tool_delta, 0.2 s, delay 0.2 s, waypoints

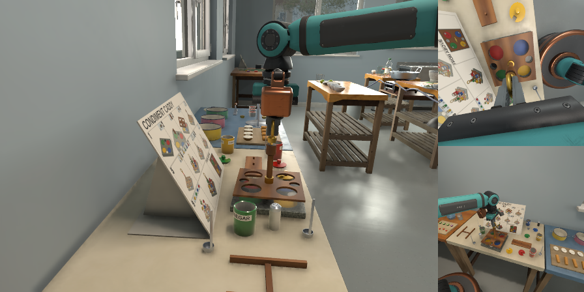R 142 207 773, 0 100 0, 99 0 -14, 7. Camera 408, 0 31 95, 100 -1 0

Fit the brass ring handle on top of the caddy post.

R500500501500500501493
